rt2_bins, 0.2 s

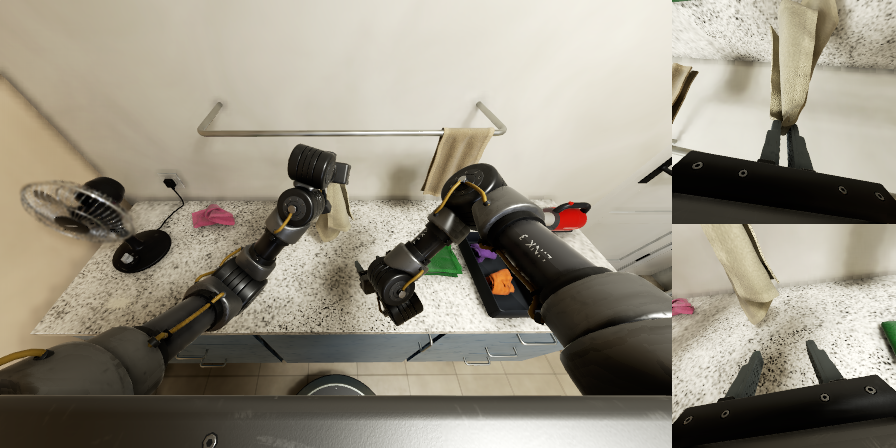R 486 -100 426, 82 23 -52, 27 -96 0, 60. L 641 6 650, 74 -19 -64, 25 97 0, 11. Base. Head 0 50. Camera 127 0 1042, 64 0 -77, 0 -100 0

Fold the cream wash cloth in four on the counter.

0 128 128 128 128 128 128 116 128 128 128 128 128 128 239 128 128 128 128 128
